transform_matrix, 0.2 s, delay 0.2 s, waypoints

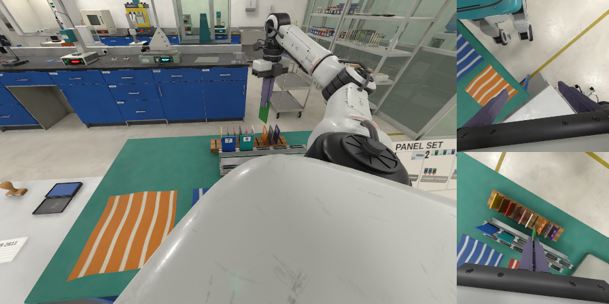R 272 -708 250, 0 0 -100, -60 -80 1, 3. L 406 173 338, 0 0 -100, 0 100 0, 128. Base. Head -62 42. Camera 109 -74 549, 35 -66 -67, -88 -47 0
right matrix: 0.798 -0.603 -0.004 0.272 -0.603 -0.798 -0.005 -0.708 -0.001 0.006 -1.000 0.250; gripper: 0.003
left matrix: -1.000 -0.002 0.000 0.406 -0.002 1.000 -0.001 0.173 0.000 -0.001 -1.000 0.338; gripper: 0.128
base: 0.000 0.000 0.000
head: -1.082 0.731

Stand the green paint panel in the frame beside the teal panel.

right matrix: 0.939 -0.344 -0.001 0.262 -0.344 -0.939 0.001 -0.690 -0.002 -0.001 -1.000 0.251; gripper: 0.000
left matrix: -1.000 -0.002 0.000 0.405 -0.002 1.000 -0.001 0.174 0.000 -0.001 -1.000 0.338
head: -1.081 0.731
